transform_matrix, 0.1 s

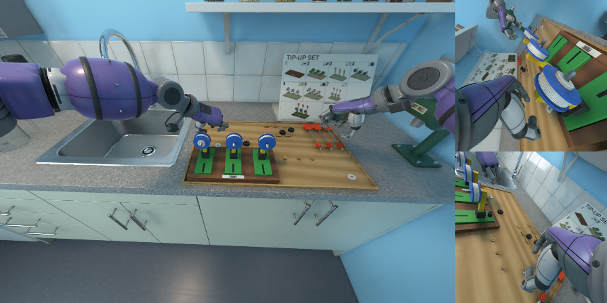R 579 -329 118, 0 0 -100, 82 57 0, 20, tips 17 23 106, 17 72 108, 6 44 74, -10 40 66. L 619 77 84, 40 6 -91, -20 98 -2, 20, tips 17 -22 106, 17 -71 108, 6 -44 74, -10 -40 66. Base. Head 2 44. Camera 163 3 423, 72 3 -69, 4 -100 0
right matrix: -0.572 0.820 0.004 0.579 0.820 0.572 -0.001 -0.329 -0.003 0.003 -1.000 0.118; gripper: 0.020; thumb: 0.017 0.023 0.106; index: 0.017 0.072 0.108; middle: 0.006 0.044 0.074; ring: -0.010 0.040 0.066
left matrix: -0.893 -0.202 0.402 0.619 -0.193 0.979 0.064 0.077 -0.407 -0.021 -0.913 0.084; gripper: 0.020; thumb: 0.017 -0.022 0.106; index: 0.017 -0.071 0.108; middle: 0.006 -0.044 0.074; ring: -0.010 -0.040 0.066
base: 0.000 0.000 0.000
head: 0.036 0.766

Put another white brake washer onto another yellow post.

right matrix: -0.572 0.820 0.004 0.579 0.820 0.572 0.000 -0.329 -0.002 0.003 -1.000 0.118; gripper: 0.021; index: 0.016 0.072 0.108; ring: -0.010 0.040 0.065
left matrix: -0.953 -0.232 0.195 0.627 -0.230 0.973 0.031 0.065 -0.197 -0.015 -0.980 0.051; gripper: 0.021; index: 0.017 -0.072 0.107; ring: -0.010 -0.040 0.065
